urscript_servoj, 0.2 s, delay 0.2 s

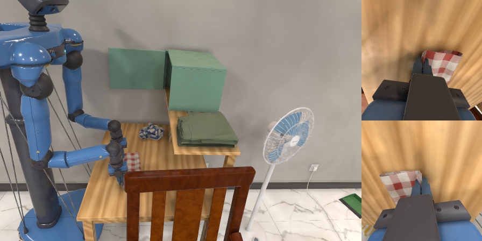R joints -9 -12 114 0 -92 91, 391 -170 16, 16 2 -99, -98 -12 -16, 7. L joints -33 -10 112 -6 -94 127, 363 58 17, 17 1 -99, 98 8 17, 7. Torso joints 657. Base. Camera 528 -1119 932, 14 87 -47, 99 -10 10
servoj([-0.1509, -0.2125, 1.9865, -0.0060, -1.6093, 1.5943]) # right
rq_move(237) # right
servoj([-0.5793, -0.1686, 1.9506, -0.1046, -1.6472, 2.2164]) # left
rq_move(235) # left
set_torso([0.657])
set_base([0.000, 0.000, 0.0000])

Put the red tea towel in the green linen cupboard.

servoj([-0.1495, -0.2187, 2.0602, -0.0082, -1.6127, 1.5924]) # right
rq_move(252) # right
servoj([-0.5822, -0.1697, 2.0195, -0.1379, -1.6683, 2.2092]) # left
rq_move(250) # left
